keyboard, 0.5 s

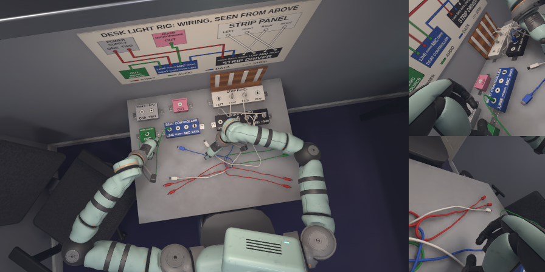R 22 1101 113, 0 100 0, -82 -1 -57, 11, tips 15 23 91, 14 56 92, 5 36 63. L -209 977 114, 0 100 0, -34 0 -94, 11, tips 14 -23 91, 14 -57 91, 5 -36 62. Base. Camera 1150, -2 99 17, 100 2 0

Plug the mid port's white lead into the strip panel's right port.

R> a1 r25 w2 z3 thumb 0 -2 0 index 0 1 0 L> x1
